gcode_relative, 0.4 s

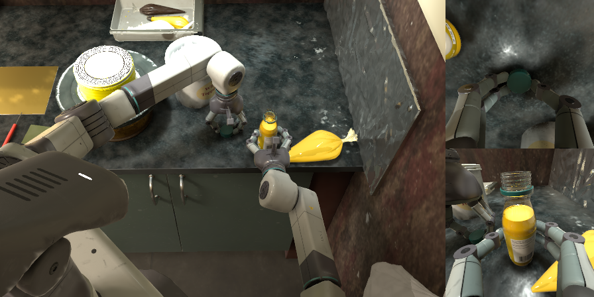R 650 226 66, 68 68 -26, 71 -71 0, 44, tips 0 -31 145, 12 30 146, -12 30 146. L 610 351 16, 0 0 -100, -76 65 0, 31, tips 0 24 145, 12 -25 146, -12 -21 146. Camera 37 -196 1033, 41 40 -82, 70 -72 0

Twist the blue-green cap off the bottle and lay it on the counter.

T1 G91 G1 X0.0 Y0.1 Z0.0 A0.0 B0.0 C0.0 S49.6
T1 M100 (thumb) 0.0 -10.0 1.5
T1 M100 (index) 0.0 9.1 1.1
T1 M100 (middle) 0.0 9.1 1.2
T2 G91 G1 X0.0 Y0.0 Z0.0 A0.0 B0.0 C0.0 S37.3
T2 M100 (thumb) 0.0 10.1 2.1
T2 M100 (index) 0.0 -9.2 1.0
T2 M100 (middle) 0.0 -7.3 1.1
